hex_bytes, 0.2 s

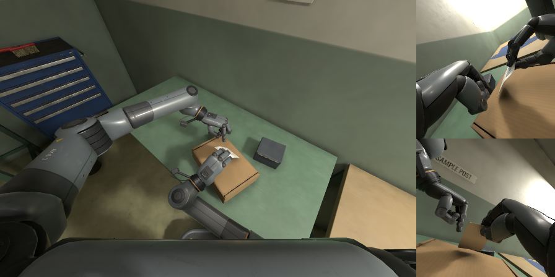R 60 474 290, 58 43 70, 47 -87 15, 0, tips 17 42 122, 24 53 124, 6 55 124, -13 50 121. L 71 495 385, 39 88 -27, -87 45 21, 0, tips 24 -43 81, 23 -47 124, 6 -44 75, -13 -40 67. Base. Head 0 52. Camera 642, 0 79 61, 100 0 0

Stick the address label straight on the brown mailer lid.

7E97F98057DB7BF85BFEF80C80F7FF8008008008007EC7F78037EA800800800800800800800FFF800800800800800800800800800800800800800800800800800
